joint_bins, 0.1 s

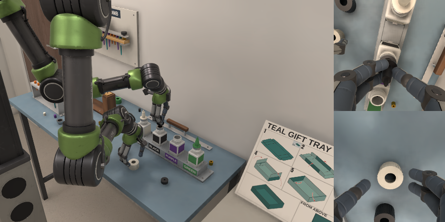R joints -37 -23 106 -30 -54 -130, 333 -86 48, 0 0 -100, -100 3 0, 56, tips 0 -37 146, 12 37 147, -12 36 147. L joints -42 13 89 -31 -76 -128, 496 -82 162, 0 0 -100, 99 16 0, 6, tips 0 12 145, 12 -10 146, -12 -12 147. Torso joints 816. Base. Camera -260 -781 804, 65 57 -50, 67 -74 3

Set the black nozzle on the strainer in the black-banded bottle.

128 128 128 128 128 128 115 128 128 128 128 128 128 128 128 128 129 128 126 130 129 128 0 128 128 128 128 128 128 128 128 128 128 128 128 128
